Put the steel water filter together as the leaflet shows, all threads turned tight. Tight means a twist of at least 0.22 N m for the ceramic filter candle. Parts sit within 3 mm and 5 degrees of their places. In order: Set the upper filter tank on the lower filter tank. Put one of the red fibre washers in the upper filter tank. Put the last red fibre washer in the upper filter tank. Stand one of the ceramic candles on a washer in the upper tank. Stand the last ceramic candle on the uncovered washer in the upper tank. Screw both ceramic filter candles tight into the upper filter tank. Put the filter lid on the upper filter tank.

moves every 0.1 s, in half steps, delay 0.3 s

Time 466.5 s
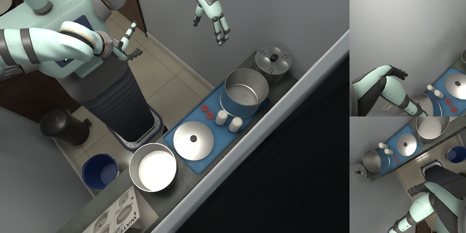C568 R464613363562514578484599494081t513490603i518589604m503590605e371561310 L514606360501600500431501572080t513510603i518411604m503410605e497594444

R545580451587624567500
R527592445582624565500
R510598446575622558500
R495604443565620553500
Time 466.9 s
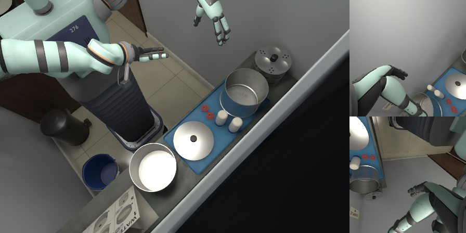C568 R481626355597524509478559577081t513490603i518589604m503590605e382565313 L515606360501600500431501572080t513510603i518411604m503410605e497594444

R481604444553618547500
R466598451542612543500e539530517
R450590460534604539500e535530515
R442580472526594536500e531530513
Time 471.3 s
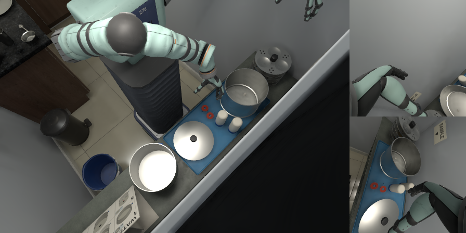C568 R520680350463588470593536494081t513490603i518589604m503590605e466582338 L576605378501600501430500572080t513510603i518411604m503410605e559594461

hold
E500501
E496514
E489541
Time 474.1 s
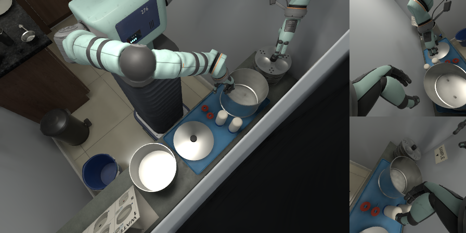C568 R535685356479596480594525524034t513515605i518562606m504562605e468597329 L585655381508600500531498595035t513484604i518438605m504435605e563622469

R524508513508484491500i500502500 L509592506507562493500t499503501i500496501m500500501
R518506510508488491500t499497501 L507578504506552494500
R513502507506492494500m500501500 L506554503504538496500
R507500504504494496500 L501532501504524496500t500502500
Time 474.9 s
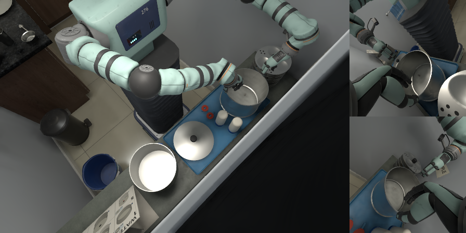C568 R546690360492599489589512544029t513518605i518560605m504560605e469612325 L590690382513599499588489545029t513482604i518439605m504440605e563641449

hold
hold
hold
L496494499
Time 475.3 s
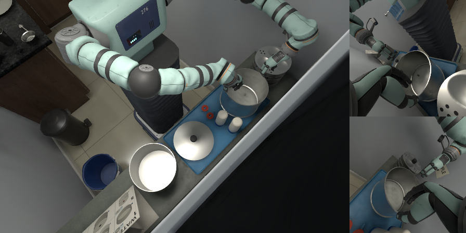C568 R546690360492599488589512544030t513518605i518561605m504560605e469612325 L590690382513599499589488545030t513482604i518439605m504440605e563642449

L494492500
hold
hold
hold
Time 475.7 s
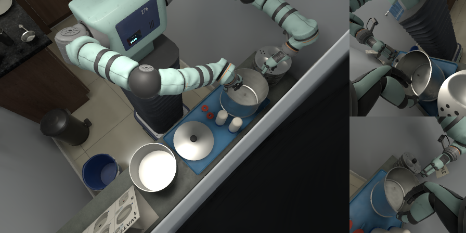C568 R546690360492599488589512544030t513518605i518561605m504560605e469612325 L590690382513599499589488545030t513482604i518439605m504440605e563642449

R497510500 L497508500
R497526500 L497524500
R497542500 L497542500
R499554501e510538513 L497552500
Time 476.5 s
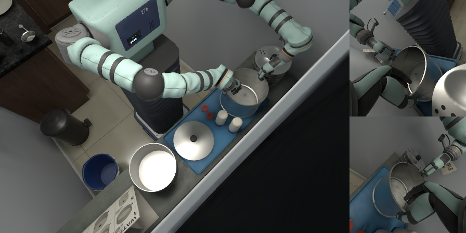C568 R547700360492599488589512544030t513518605i518561605m504560605e471618327 L590700382513599499589488545030t513482604i518439605m504440605e562646447

L496506501
R496500499
L497496500
R496496501
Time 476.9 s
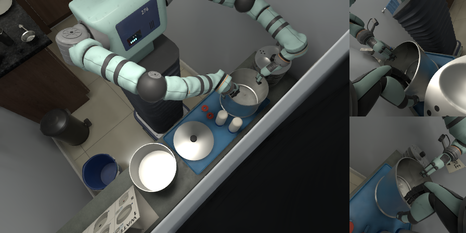C568 R547707361492599488589512544030t513518605i518561605m504560605e471624328 L590707382513599499589489545030t513482604i518439605m504440605e561650446

hold
hold
Rt500504500i500497500m500497500 Lt500497500i500502500m500503500
Rt500506500i500495500m500495500 Lt500495500i500505500m500505500
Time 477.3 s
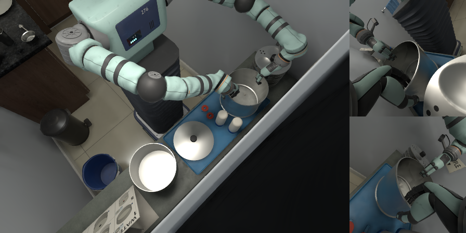C568 R546707360492599488589512544030t513518605i518561605m504560605e471624328 L590707382513599499589488545030t513482604i518439605m504440605e561650446

Rt500506500i500495500 Lm500506500
Rt500505500i500495500m500495500 Lt500496500i500505500m500506500
Rt500505500i500495500m500495500 Lt500496500i500505500m500506500
Rt500505500i500495500m500495500 Li500505500m500506500
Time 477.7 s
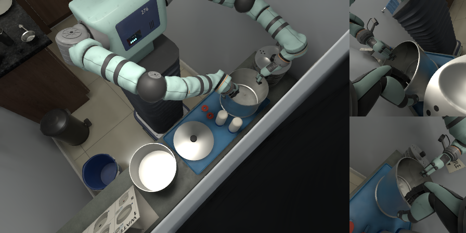C568 R546707360492599488589512544023t513522605i518557605m504557605e471624328 L590707382513599499589488545024t513479604i518442605m504443606e561650446

Rt500505500i500495500m500495500 Lt500496500i500505500m500506500
Rt500505500i500495500m500495500 Lt500496500i500505500m500506500
Rt500505500i500495500m500495500 Lt500496500i500505500m500506499
Rt500506500i500494500m500495500 Lt500496500i500505500m500501499
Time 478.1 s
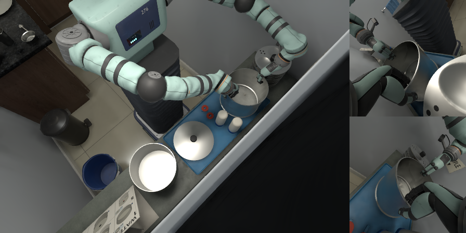C568 R546707360492599488589512544011t513528605i518552605m504551605e471624328 L590707382513599499589488545013t513475604i518448605m504450606e561650446

Rt500506500i500496500m500499500 Lt500496500i500506500
Rt500504498i500496498m500498499 Lt500496500i500506500
Rt501511495i499492496m500496497 Lt500496500i500501499
Rt502517491i499488494m500493496 Lt500495500i500500499
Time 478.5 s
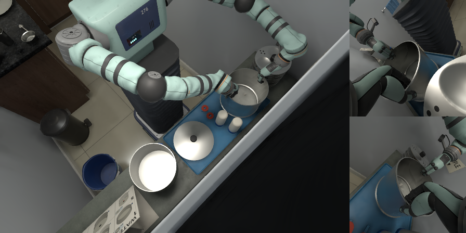C568 R547707361492599488589512544002t513533605i518547606m503547606e471624328 L590707382513599499589488545005t513471604i518453606m504453606e561650446

Lt500499500i500502499
Rt502517493i499487495 Lt500493497i499510497m500503499
Rm501493497 Lt501486494i499515494m500505498
Lt502481492i498517493m500506497
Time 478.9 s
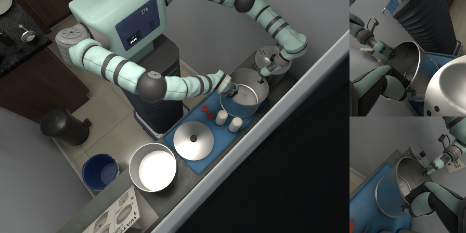C568 R546707360492599488589512544000t513535604i518546605m503547605e471624328 L590707382513599499589488545001t513467605i518455606m504452605e561650446

Lt502482492
hold
hold
hold
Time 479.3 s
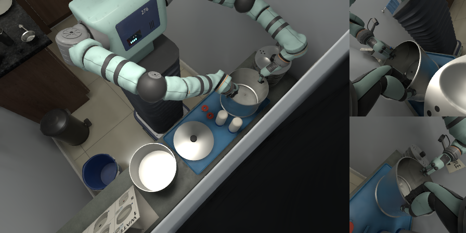C568 R547707361492599488589512544000t513535604i517546606m504547605e471624328 L590707382513599499588489545000t514467604i521457606m503455604e561650446

R496490499 L499490501
R496482499 L497480500
R494466500 L497464500
R493450499 L494450500
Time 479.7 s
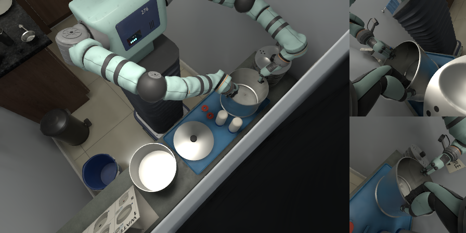C568 R547707361492599488589512544000t513535604i517546606m504547605e471624328 L590707382513599499588489545000t513467604i519456606m503454604e561650446

R491434497 L492432500
R489420497e489446489 L490418499
R487410496e487444487 L490410496
R487408493e482446487 L489406494
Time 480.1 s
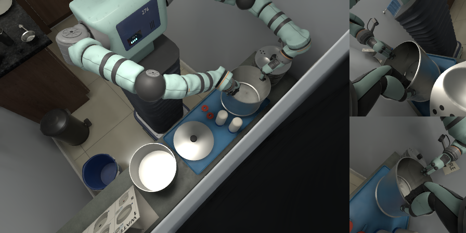C568 R547700360493599488589512544000t513535604i517546606m504547605e471620327 L590700382513599499588488545000t513467604i519456606m503454604e562648447

R487406493e480452486 L489404494
R487404493e479454487 L489404494
R487406493501498501500e480456492 L487404496
R483412492 L486408494
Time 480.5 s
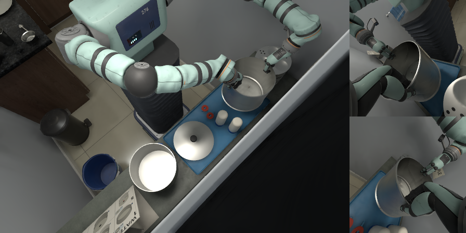C568 R545681359493599488589512544000t513535604i517546606m504547605e467608324 L588681381514599499588488545000t513467604i519456606m503454604e564639449

R474422486 L476418487
R462438476t501515493i499487494 L463434478500498500500
R445458462 L445456465
R429478450 L429476452
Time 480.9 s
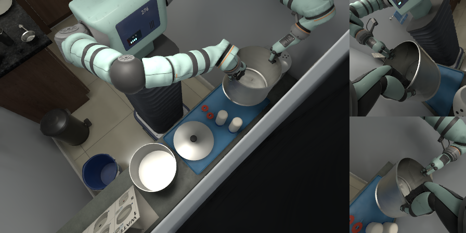C568 R542662357493599489589512545000t513536604i517547606m504547605e462597321 L586663380514599499588488545000t513467604i519456606m503454604e565629449

R416492443e430484451 L419488445
R412498438e423488453 L413494443
R410500440499498501500 L412498441
R412502441 L412498441
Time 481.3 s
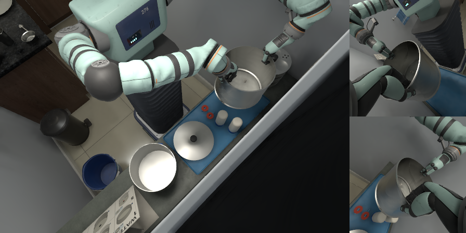C568 R530655349493599489589511545000t512535604i516546605m504547605e451591313 L574656371514599499588488546000t513467604i519456606m503454604e565625446

R412502441 L413498443
R415502441 L415500444
R420506447 L420502450500498500500
R429508452e428512482 L429506455
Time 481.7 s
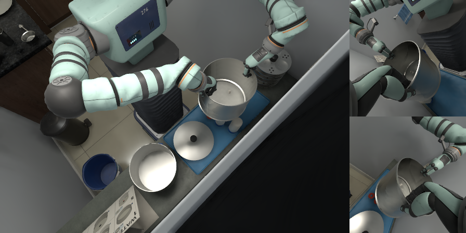C568 R512656336493599488588511546000t512536604i516546605m504547605e433589303 L555656358514599500588488546000t513467604i519456606m503454604e565627438

R442508462e441508489 L443506464
R457508472e456508493 L456506473
R472506483 L472504486
R483502492 L484502493
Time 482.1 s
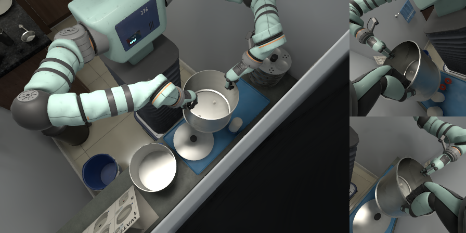C568 R496658324493599488588511546000t512536604i516547605m504547605e414592297 L539658347514599500587488547000t513467604i519456606m503454604e562628427

R491498497 L493498499
hold
hold
hold
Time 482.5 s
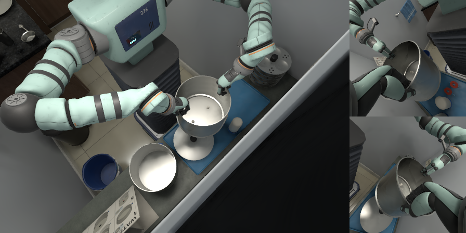C568 R491660320493599488588512546000t512536604i516546605m504547605e406593296 L534660343514599500587488547000t513467604i519456606m503454604e560629422

B500494500
B501483500
B501471500
B501460499
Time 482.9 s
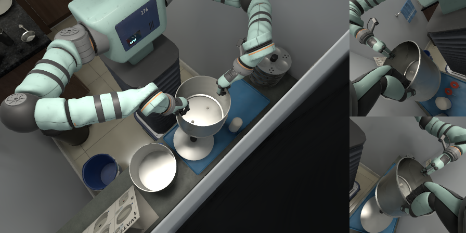C568 R490660320493599488588512546000t512536604i516547605m504547605e406593296 L534660343513599500587488547000t513467604i519456606m503454604e560629422

B502451499
Lt501482492i497517492 B502444499
B502439499
B502436499
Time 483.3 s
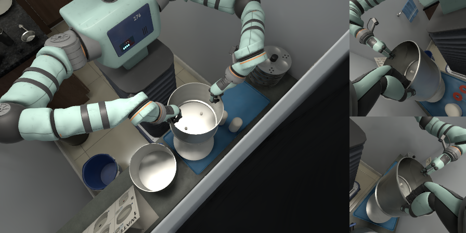C568 R481660311492599488588513546000t512536604i516547605m504547605e397593288 L524660333513599499588489547000t513467604i519456606m503454604e552629413

B502436499
Rt501514494i501486494m500492496 B502438499
B502443499
B502450499
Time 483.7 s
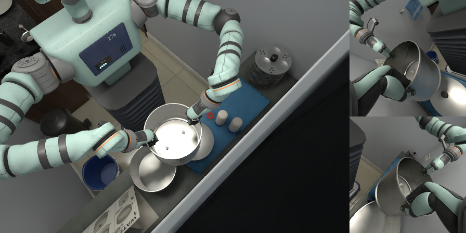C568 R461660290493599488588512546000t512536604i516547605m504547605e379593269 L505660313513599500588488547000t513466604i519456606m503454604e534629394

B501457499
Ri499487495 B501467499
B501480500
B500492500
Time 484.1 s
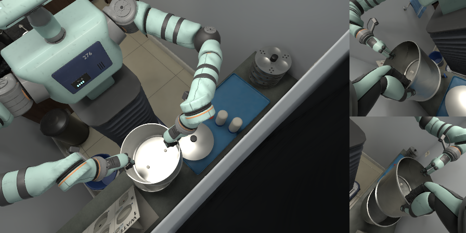C568 R444660272493599489588512545000t513535604i518546605m503547605e362593251 L487660294514599500588488546000t513466604i519456606m503454604e517629375

hold
hold
hold
hold
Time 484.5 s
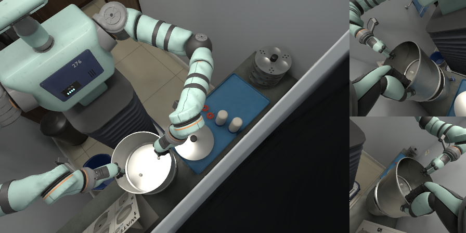C568 R439660267493599489588512545000t513535604i518546606m503547605e355593244 L482660289514599500588488546000t513466604i519456606m503454604e510629369

hold
hold
hold
hold
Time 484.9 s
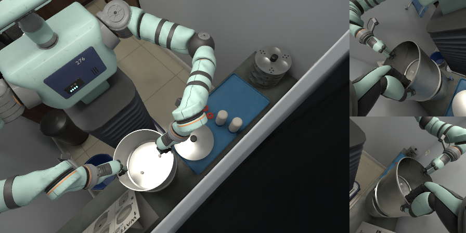C568 R440660268492599488588512545000t513535604i518547606m503547605e355593244 L483660290513599499588489546000t513466604i519456606m503454604e510629368

hold
R500500506 L500500506
R499504504 L499504504i497518492m501504499
R499508501 L499508501
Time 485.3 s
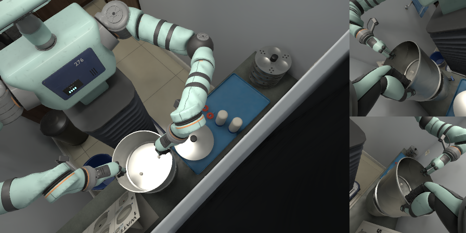C568 R439660267492599488588512545000t513535604i518547606m503547605e355593244 L482660290513599500588488546000t513466604i519456606m503454604e510629368

R500512503 L500512503
R500514506 L501514504500502500500
R500514506500502500500 L501512504
R499512504 L500510506
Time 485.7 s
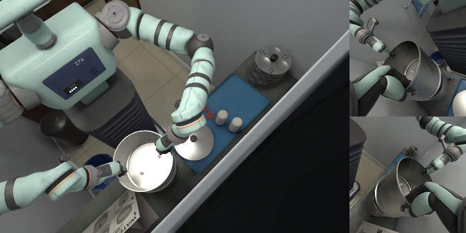C568 R439662268492599488588512545000t513535604i518546606m503547605e355594243 L483662290513599500588488546000t513466604i519456606m504454605e510630368

R500508503 L499508504
R499508501 L499506504
R499510501 L499508504
R497514503 L500512503
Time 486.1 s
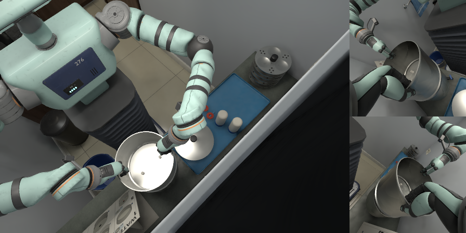C568 R439665268492599489589512544000t513535604i518546606m503547605e356595243 L483665290513599499588489546000t513466604i519456606m504454605e510633369

R499514504 L500512503
R500512503 L500512503
R500512503 L500512503
R499510504 L500510506
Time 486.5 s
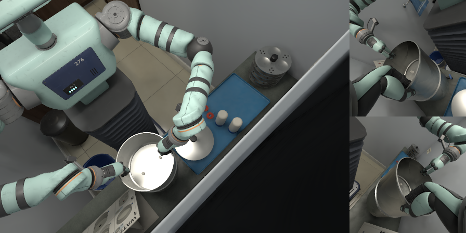C568 R439668268492599489589512544000t513535604i518546606m503547605e357597242 L483669290513599500588489546000t513466604i519456606m504454605e509635369

R499506504m500494497 L502508507
hold
Lt504483492
hold
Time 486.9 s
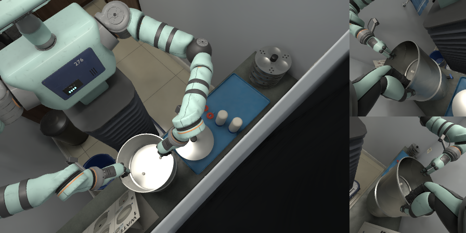C568 R439670268493599489589512544000t512534604i518545605m503545605e357598242 L482670289513599499588489546000t512466604i519456606m504454605e509636369

Rt502517493m501496498
hold
L506508508
hold
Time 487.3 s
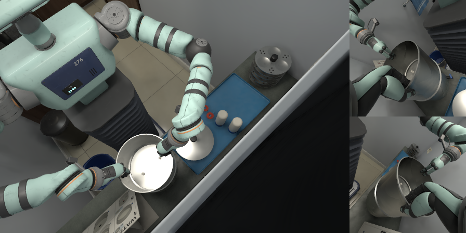C568 R439670268493599489589512544000t512534604i518545605m503545604e357598242 L482670289513599499588489546000t513466604i519456606m504454605e509636369

hold
hold
L506506508
R502502507 L506504508
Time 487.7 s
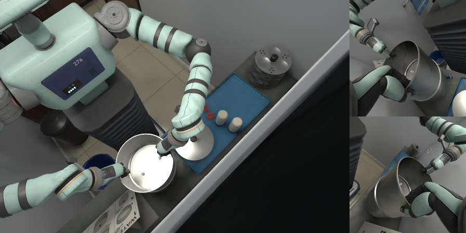C568 R439670268493599489589512544000t512534604i518544605m504545604e358598242 L482670289513599499588489546000t513466603i519456606m504454605e509636369

R502496507 L506498508
R503492506 L506492508
R501486504 L504486507
R500482506 L503478506
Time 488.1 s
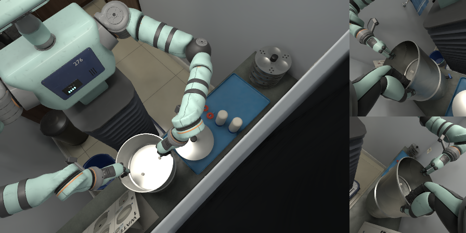C568 R439670268493599489589512544000t512534604i518545605m504545604e357598242 L482670290513599499588489546000t513466603i519456606m504454605e509636369

R497480506 L501476504
R499482504 L500478506t503483493i497519491m500504498
R499484501t502515494i499487494m500494498 L499482504
R499488501
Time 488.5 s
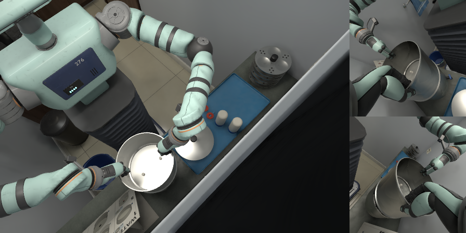C568 R440667268492599489589512544000t513535604i518546606m504546605e357597242 L483667290513599500588489546000t514466604i519456606m504454605e509635369

L500492503i498518492
hold
L500494503
hold
